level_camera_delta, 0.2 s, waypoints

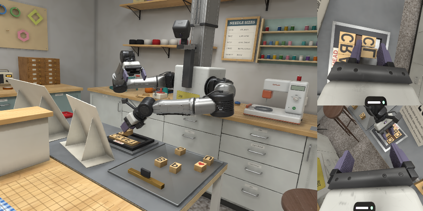R -120 103 1221, 38 63 -68, -90 8 -43, 94. L -135 339 1056, -55 73 41, 59 0 81, 41. Base. Camera 409, 1 20 98, 100 -6 0

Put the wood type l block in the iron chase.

L499514500500500500489 B500500500
